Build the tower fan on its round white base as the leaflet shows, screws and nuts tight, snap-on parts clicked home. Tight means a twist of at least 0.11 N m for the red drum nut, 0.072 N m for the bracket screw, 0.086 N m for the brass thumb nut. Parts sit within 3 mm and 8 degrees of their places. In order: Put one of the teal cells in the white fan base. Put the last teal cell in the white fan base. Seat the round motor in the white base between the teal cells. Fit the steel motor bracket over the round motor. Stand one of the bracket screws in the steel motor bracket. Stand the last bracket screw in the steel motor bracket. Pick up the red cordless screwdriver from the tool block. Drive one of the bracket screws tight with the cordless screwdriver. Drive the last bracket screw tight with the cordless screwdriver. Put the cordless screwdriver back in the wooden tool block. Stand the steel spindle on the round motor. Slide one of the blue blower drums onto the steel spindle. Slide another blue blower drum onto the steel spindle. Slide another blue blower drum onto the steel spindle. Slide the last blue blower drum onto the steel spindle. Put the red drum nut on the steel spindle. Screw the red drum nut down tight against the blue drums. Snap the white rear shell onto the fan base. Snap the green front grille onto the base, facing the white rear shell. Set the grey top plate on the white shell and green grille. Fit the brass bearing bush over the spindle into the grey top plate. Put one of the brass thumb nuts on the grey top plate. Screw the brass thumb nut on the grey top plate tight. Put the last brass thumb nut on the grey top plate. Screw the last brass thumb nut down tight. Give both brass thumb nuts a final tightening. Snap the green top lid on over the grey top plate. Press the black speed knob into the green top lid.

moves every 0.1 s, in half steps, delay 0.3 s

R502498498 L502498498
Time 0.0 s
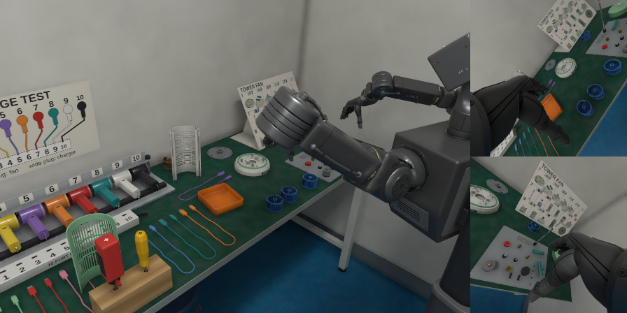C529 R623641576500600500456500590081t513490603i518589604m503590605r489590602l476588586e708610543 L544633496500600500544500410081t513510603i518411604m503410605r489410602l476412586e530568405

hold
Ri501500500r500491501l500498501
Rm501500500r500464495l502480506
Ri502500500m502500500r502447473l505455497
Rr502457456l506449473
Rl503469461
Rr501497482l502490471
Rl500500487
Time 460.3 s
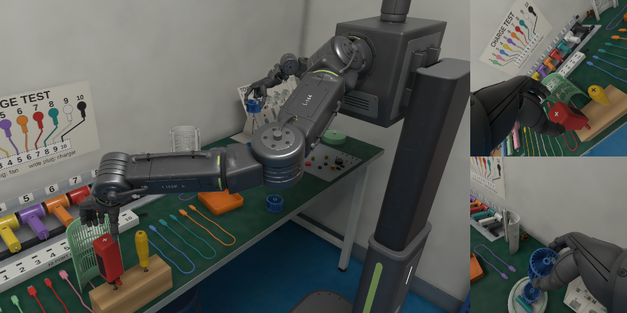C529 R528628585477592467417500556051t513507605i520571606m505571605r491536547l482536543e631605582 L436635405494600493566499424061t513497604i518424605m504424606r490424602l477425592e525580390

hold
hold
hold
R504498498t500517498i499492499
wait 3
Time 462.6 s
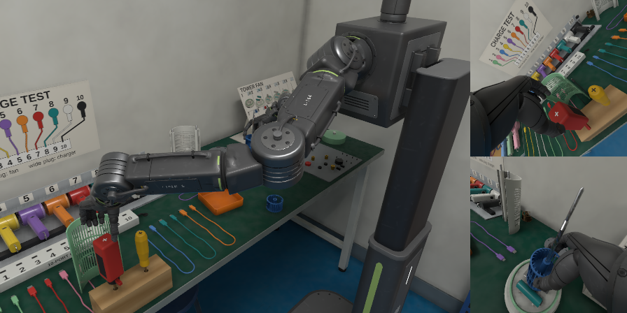C529 R528666584478592467417500555051t513507604i520571605m505571605r491536547l482536543e630614572 L436635405494600493566499424061t513497604i518424605m504424606r490424602l477425592e525580390

Rt500504500i500498500m500498500
Rt500499500i500501500m500501500
Rt500499500i500501500m500501500
Rt500499500i500502500m500502500
Rt500498500i500503500m500503500
Rt500495500i500506500m500506500r500499501l500499501
Rt500491500i500509500m500510500r500500503l500500502
Rm500508500r500499503l500499503
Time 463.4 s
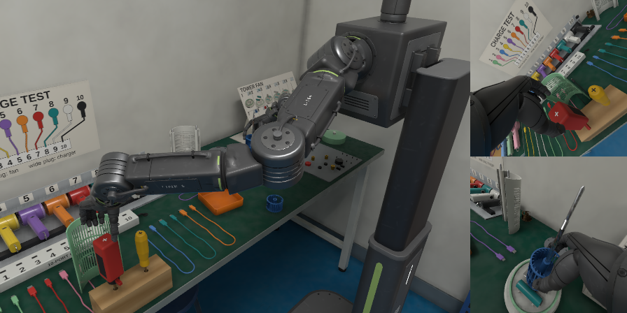C529 R528666584478592467417500555055t513505604i520573605m505572605r491536547l482536543e630614572 L436635405494600493566499424061t513497604i518424605m504424606r490424602l477425592e525580390

Rr500498504l501498505
Rm500501500r500499505l501499503
Rr500499504
Rr500500502l500500501
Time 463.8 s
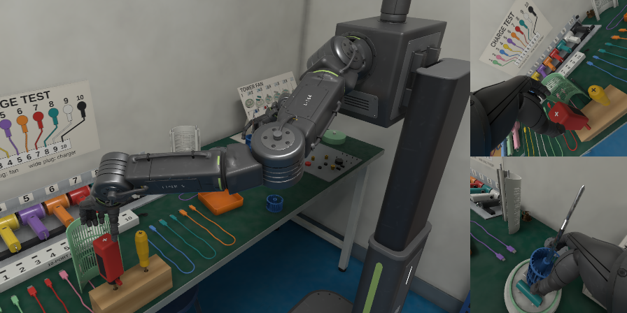C529 R528666584478592467417500555072t513497604i520581605m505582605r491535549l481535545e630614572 L436635405494600493566499424061t513497604i518424605m504424606r490424602l477425592e525580390

Rr500500502l500500501
R504494500
R511474509l500500501
R520452522
R533440542500502500500
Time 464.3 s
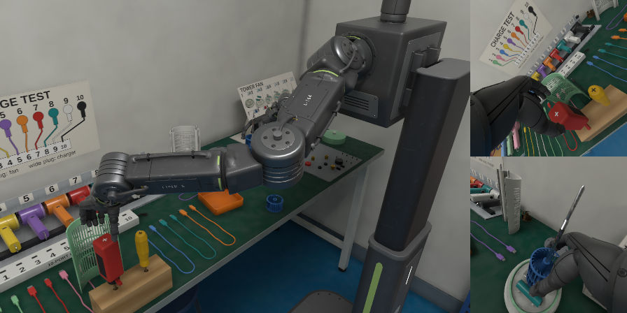C529 R528666584478592467417500555075t513495604i520582605m505583605r491534555l482534549e630614572 L436635405494600493566499424061t513497604i518424605m504424606r490424602l477425592e525580390

R549444560500504500500
R568472576500514500500l501499500
R585502584500522500500
R594524590500530500500l500499501e569488510
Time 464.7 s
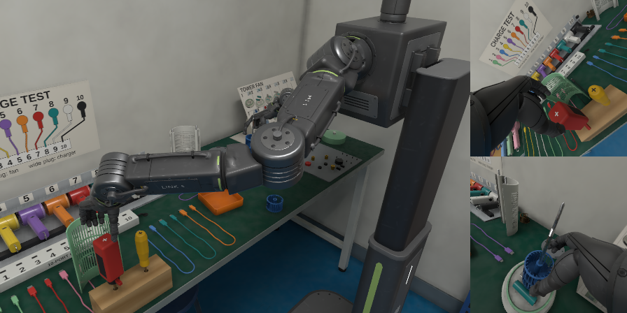C529 R530661587478592467417500556075t513495604i520582605m505583605r491534556l482534549e633613574 L436635405494600493566499424061t513497604i518424605m504424606r490424602l477425592e525580390

R600534590500532500500
R602538593500534500500
R602540591500534500500
R602540591500534500500
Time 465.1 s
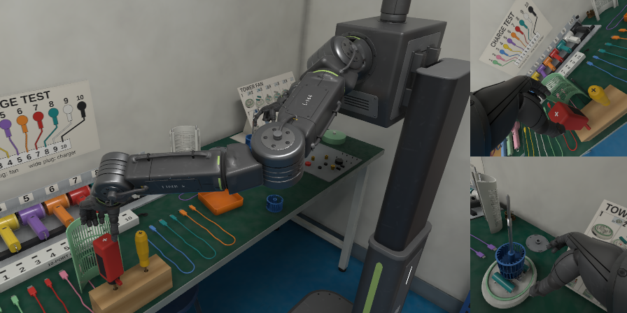C529 R542659600475592469423500564075t513495604i520582605m505583605r491534556l482533550e643610577 L436635405494600493566499424061t513497604i518424605m504424606r490424602l477425592e525580390

R602542591500534500500
R602542591500536500500
R597544586500534500500
R576554569502526500500
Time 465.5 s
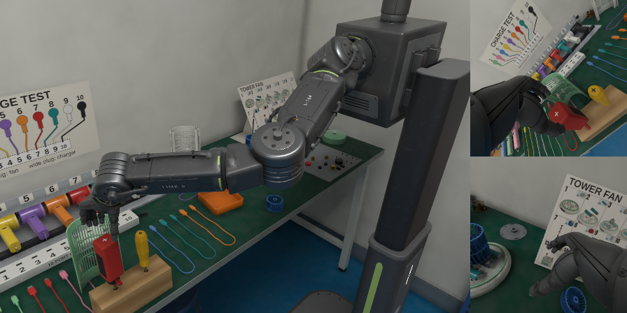C529 R556664614470592474435500576075t513495604i520582605m505583605r491534556l482532550e653608577 L436635405494600493566499424061t513497604i518424605m504424606r490424602l477425592e525580390

R553564547502518500500
R529552526
hold
hold
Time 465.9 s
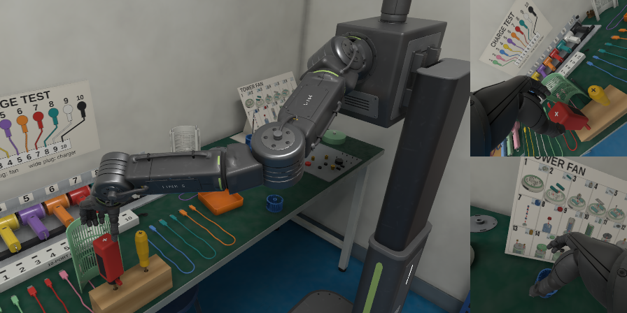C529 R573672630465591480452500588075t513495604i520582605m505583605r491534556l482532550e657608577 L436635405494600493566499424061t513497604i518424605m504424606r490424602l477425592e525580390

hold
hold
hold
hold
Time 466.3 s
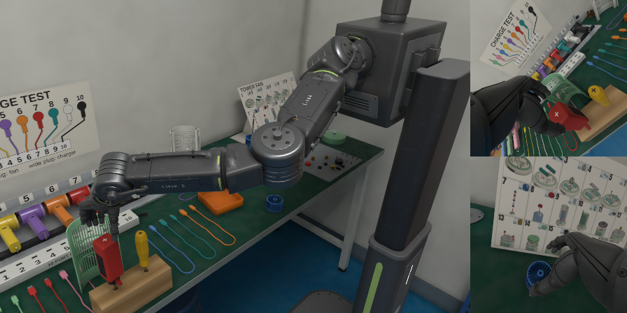C529 R576679633464591482455500590075t513495604i520582605m505583605r491534556l482532550e655609576 L436635405494600493566499424061t513497604i518424605m504424606r490424602l477425592e525580390

hold
R500500500
hold
hold
R502500498
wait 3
R502520500i500501500m500501500
R502538498498502500500
R502552498
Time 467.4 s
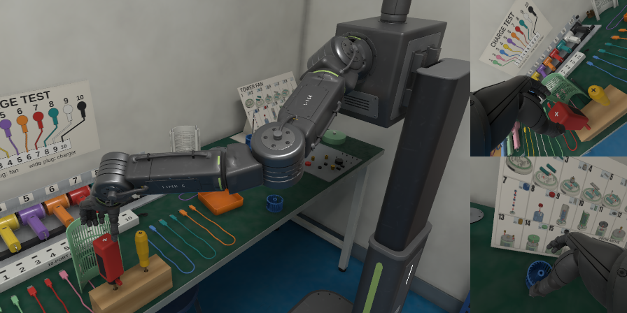C529 R576679633464592482455500590075t513495604i520582605m505583605r491534556l482532550e655609576 L436635405494600493566499424061t513497604i518424605m504424606r490424602l477425592e525580390

R504554500
R502548500500500500500
R504540500
hold
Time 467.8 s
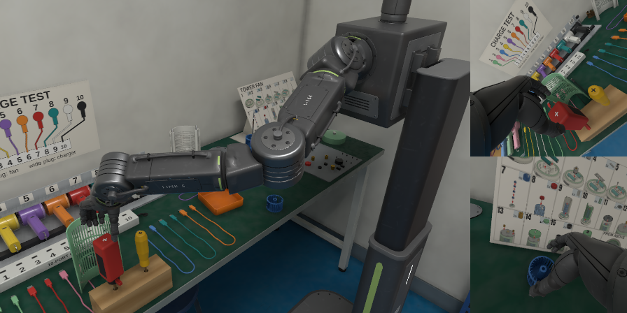C529 R576684633464591482456500590075t513495604i520583605m505583605r491534556l482532550e652610575 L436635405494600493566499424061t513497604i518424605m504424606r490424602l477425592e525580390

R504512500
hold
hold
hold
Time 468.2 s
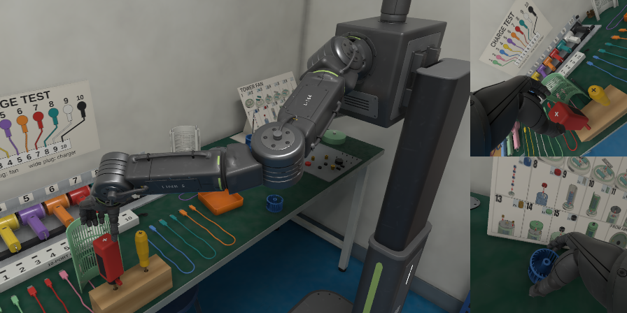C529 R576691633464591482456501590075t513495604i520583605m505583605r491534556l482532550e647611575 L436635405494600493566499424061t513497604i518424605m504424606r490424602l477425592e525580390

R502500500
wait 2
Rt500506500i500495500m500495500
hold
Ri500495500m500495500
Rt499505500i500495500m500495500
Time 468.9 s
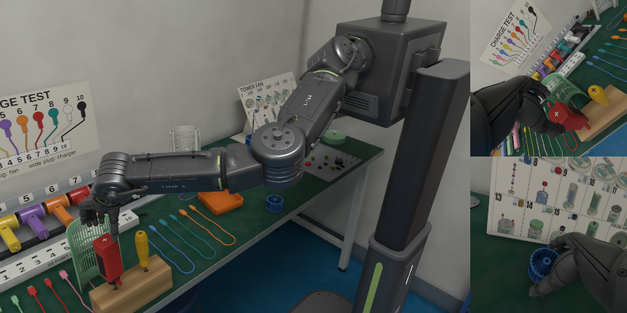C529 R576692633464591482456501590075t513496604i520583605m505583605r491534556l482532550e646612575 L436635405494600493566499424061t513497604i518424605m504424606r490424602l477425592e525580390

Rt499505500i500495500m500495500
Rt500505500i500495500m500495500
Rt500505500i500495500m500495500
Rt500505500i500495500m500495500
